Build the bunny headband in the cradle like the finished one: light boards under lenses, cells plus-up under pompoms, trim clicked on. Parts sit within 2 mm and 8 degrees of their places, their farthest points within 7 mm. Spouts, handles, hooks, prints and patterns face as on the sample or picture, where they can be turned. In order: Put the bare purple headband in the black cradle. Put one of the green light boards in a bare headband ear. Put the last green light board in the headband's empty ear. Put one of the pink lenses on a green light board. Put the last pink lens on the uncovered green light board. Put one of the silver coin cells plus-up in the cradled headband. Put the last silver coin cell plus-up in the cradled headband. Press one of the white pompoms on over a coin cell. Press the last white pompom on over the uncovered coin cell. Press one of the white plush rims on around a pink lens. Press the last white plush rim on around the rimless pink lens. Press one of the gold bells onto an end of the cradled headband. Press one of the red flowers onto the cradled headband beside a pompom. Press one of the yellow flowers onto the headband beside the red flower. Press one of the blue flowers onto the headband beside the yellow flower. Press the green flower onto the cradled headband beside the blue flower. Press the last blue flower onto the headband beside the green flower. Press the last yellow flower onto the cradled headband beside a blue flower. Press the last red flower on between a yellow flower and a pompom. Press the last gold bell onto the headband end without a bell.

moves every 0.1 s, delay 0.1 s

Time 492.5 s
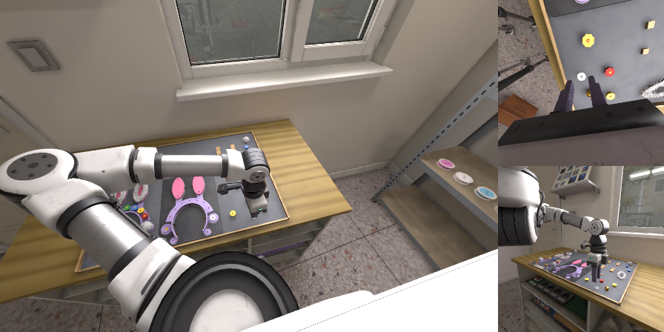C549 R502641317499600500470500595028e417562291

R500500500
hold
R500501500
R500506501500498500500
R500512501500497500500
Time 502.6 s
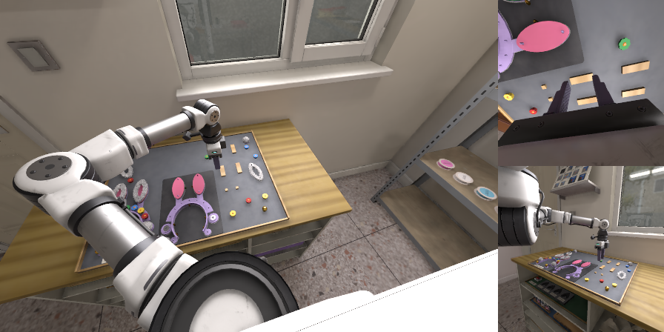C549 R468636372500600500477500597042e419567296

R527501549
R527501549500502500500
R527501549
R527502550501502500500
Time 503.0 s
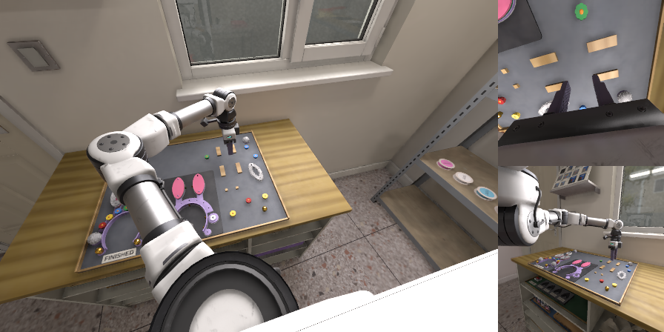C549 R480636392500600500479500598042e435570314

R526503550
R526504548501502501500
R521505539
R515505528
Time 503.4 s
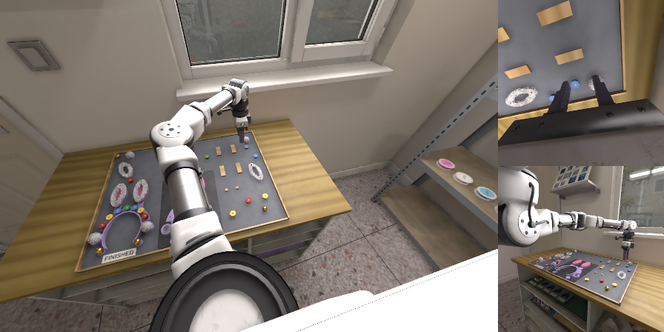C549 R493637415500600500482500598042e464575331

R506503515
hold
R499500501
hold
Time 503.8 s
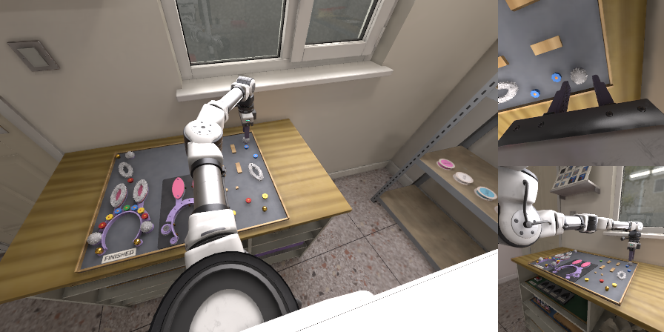C549 R496638420500600501482499598042e470577333

R500501500
R500508499
R500516497
R500520497
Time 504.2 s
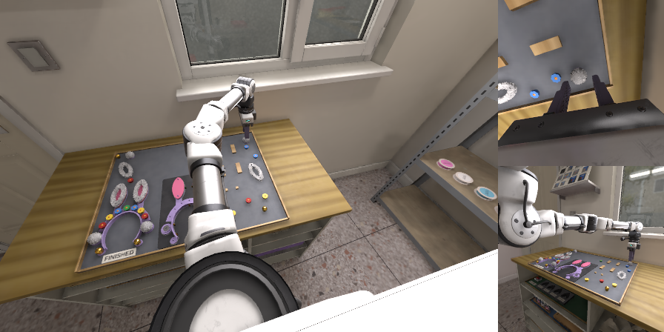C549 R496640420500600501482499598042e469578333

R500519499
R500515499
R500510500
R500505500
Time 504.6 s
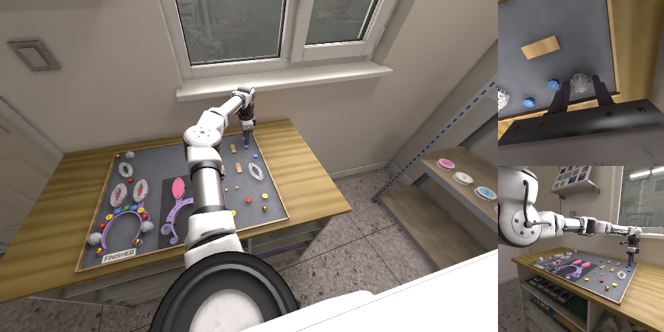C549 R496647419500600501482499598042e469581333

hold
hold
hold
R500500500500500499467
hold
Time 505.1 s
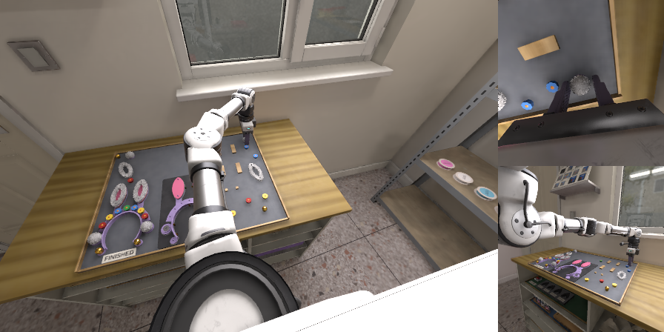C549 R496648419500600501482499598042e469581333

hold
hold
hold
hold
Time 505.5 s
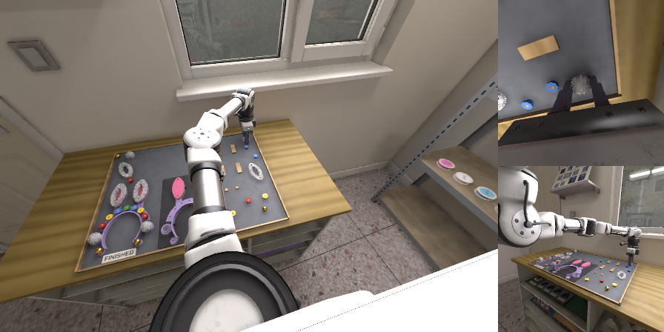C549 R496648419501600501482499598033e469582333

R500495500
R500487500
R499475497
R497465490
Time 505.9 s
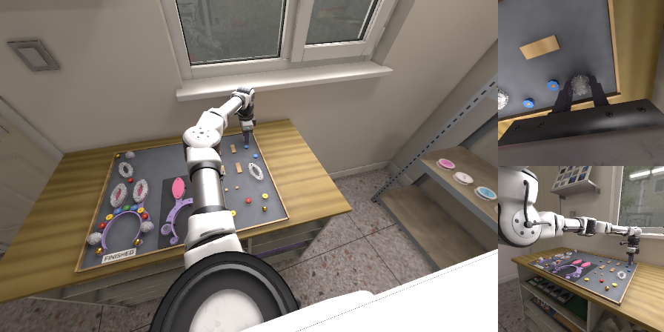C549 R496646419501600501482499598032e468580332

R493467477
R490481462
R487494452
R486499448
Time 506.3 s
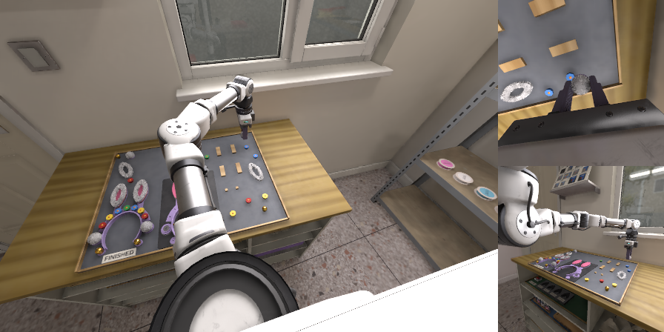C549 R493634408500600502482498598032e449571324

R486499448
R487499448
R487500448
R486500448
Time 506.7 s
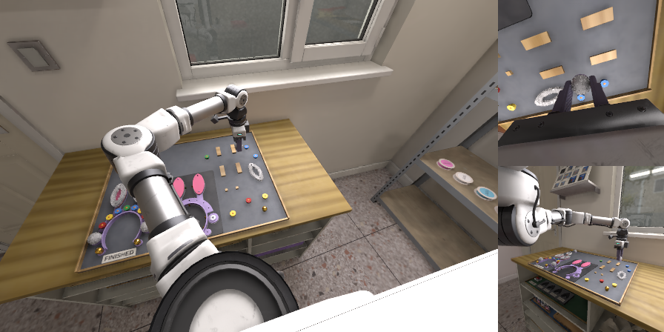C549 R487634386500600501482499598032e432567311

R486499448
R487499448
R487499449
R486500449e475496460
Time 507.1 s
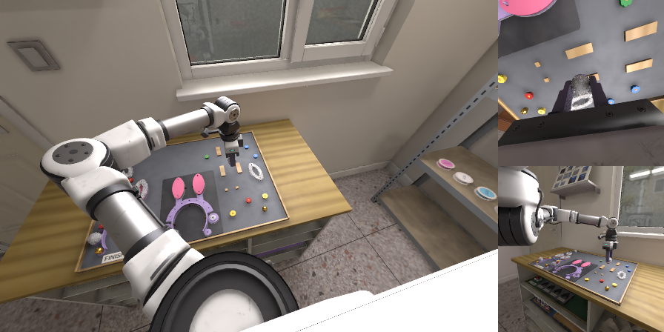C549 R482635367500600501482499598032e422565299

R486500448e477499459
R487500448
R487499449
R486500449
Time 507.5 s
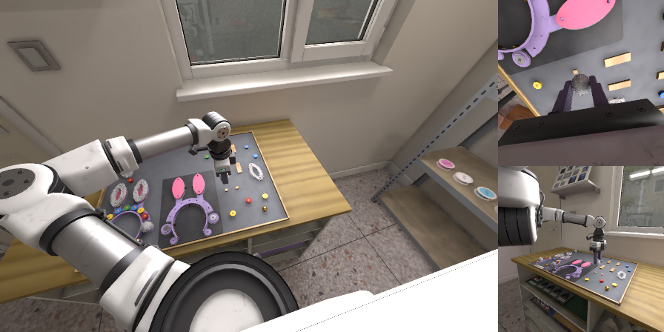C549 R476635346500600500482500598032e412563282

R486503450
R487509451
R489513457
R492515468
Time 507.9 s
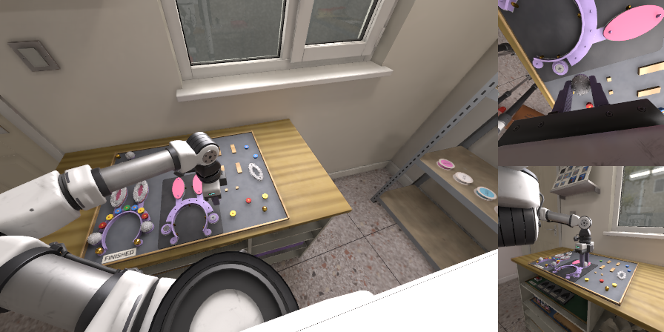C549 R470636325500600500482500598032e406562262

R495512481
R498506492
hold
hold
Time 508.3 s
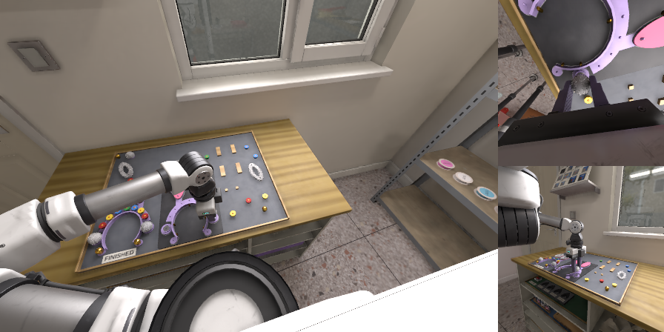C549 R467641315500600499482501598032e405563253

hold
R500508501
R500516501
R500515500
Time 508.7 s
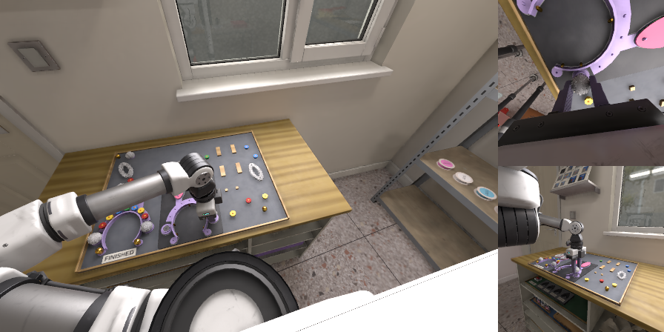C549 R467644315500600499482501598032e404565254

R500510500
R500506500
R500505500
R500505500
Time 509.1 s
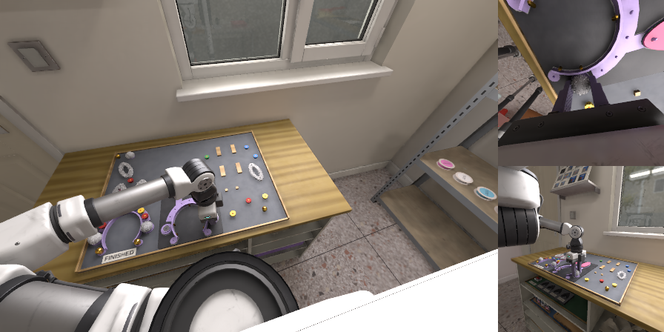C549 R467647315500600499482501598032e404566255

R501507500
R501509500
R501512500
R500512500500500500500
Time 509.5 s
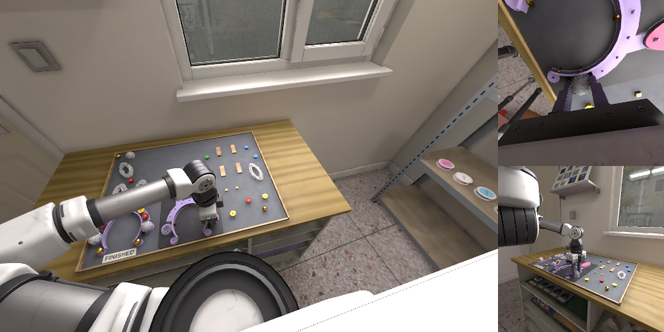C549 R467649316499600500482500598032e404567256

R500510500
R500505500
R500499500
R500498500
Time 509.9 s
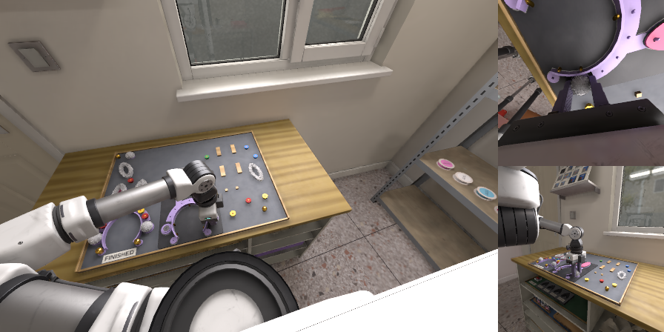C549 R467648315499600500482500598032e404567255

hold
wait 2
R500499500500500500510
R500499500500500500509
hold
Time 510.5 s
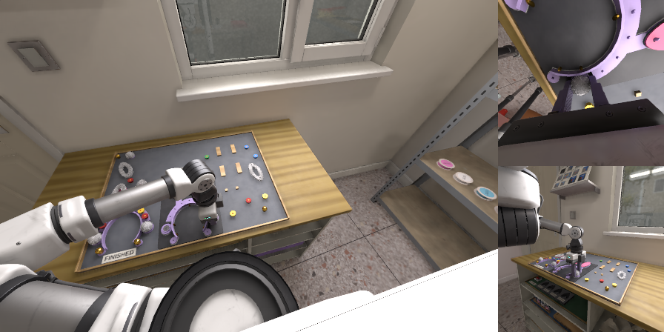C549 R467648315500600499482501598032e404567255

hold
hold
hold
R500499500
R500491500
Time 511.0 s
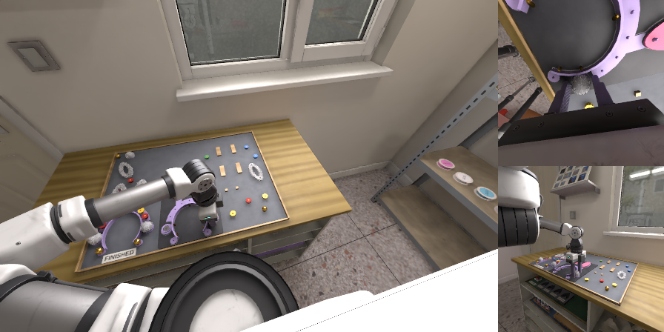C549 R467648315500600500482500598041e404567255

R499482502
R497474514500504500500
R494473528500508500500
R491482543500512500500
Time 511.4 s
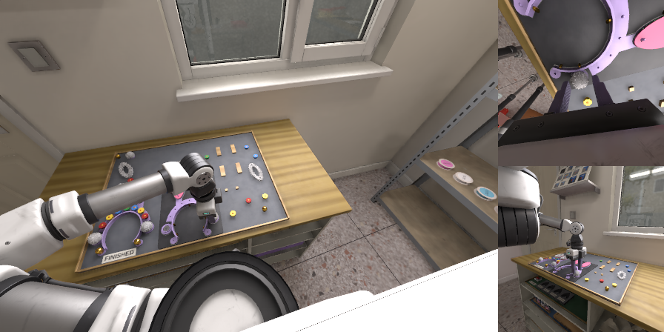C549 R467641318500600500484500599041e405563255

R490494552500515500500
R490500555500516500500
R489501555500516500500
R489501556501516500500
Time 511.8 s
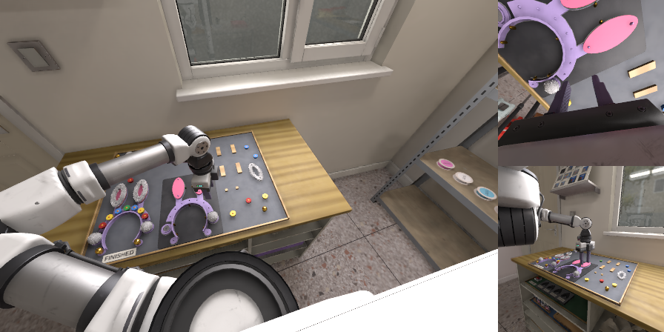C549 R463636340500600499506501600041e408564272

R489501556501516501500e512511538
R489501556501516501500e514512538
R489501556501516500500
R488501556501516500500
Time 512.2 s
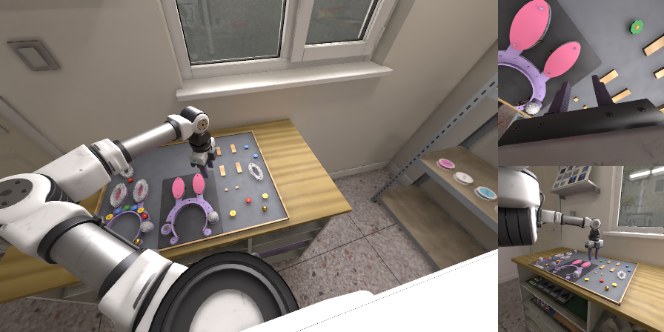C549 R459636361500600500526500597041e412567284

R488501556500516501500
R489502556500516501500
R489502556501516501500
R488502556501516501500
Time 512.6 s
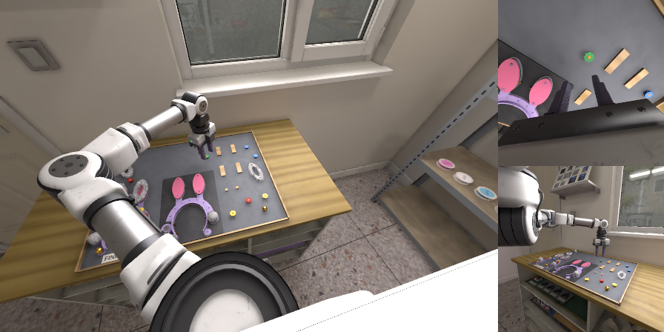C549 R455635384500600500547500588041e422571300

R488502554501516501500
R490502545501513501500
R493502533501509501500
R496501518501505501500
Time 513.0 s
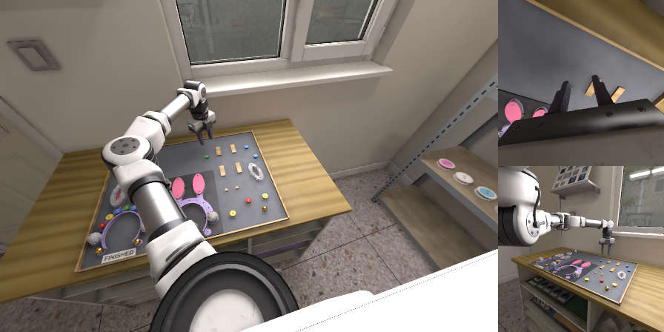C549 R451635406500600500565500576041e437574316

R498501506
hold
hold
R500500500500500500500
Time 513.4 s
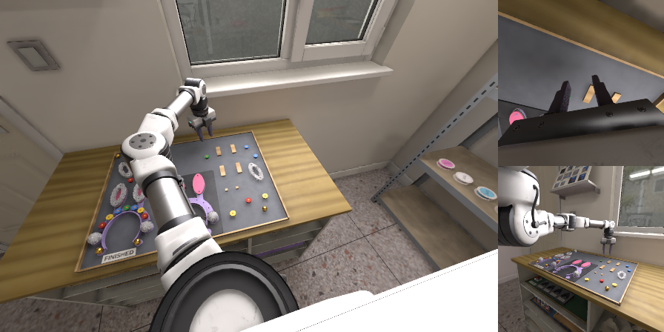C549 R450635410499600501569500573041e441575319

B500502500
B501506500
B501511500
B501516500
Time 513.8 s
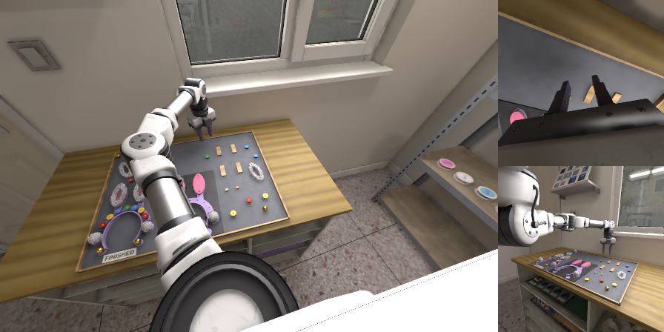C549 R450635410499600501569500573041e441575319

B501521500
B502525500
B503529500
B503533500
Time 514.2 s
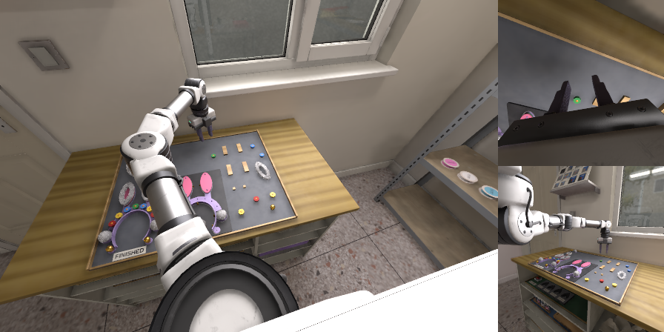C549 R450635410499600501569500573041e441575320

B503536500
B503538500
B503540500
B503543500
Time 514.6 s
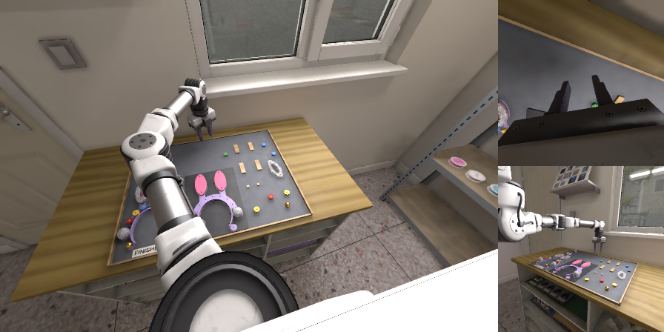C549 R450635410499600501569500573041e439575319

B504544500
B504545500
B504546500
B504546500
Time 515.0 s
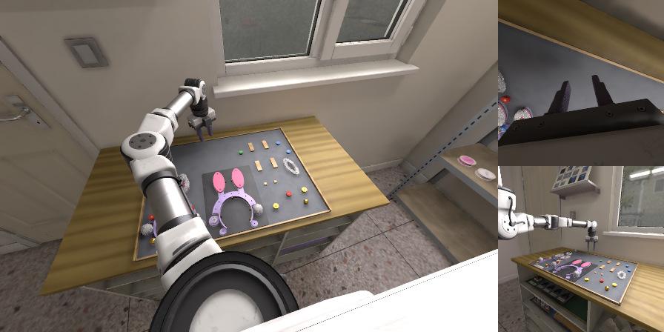C549 R450635410499600501569500573041e439575319

B504545500
B503544500
B503542500
B503540500
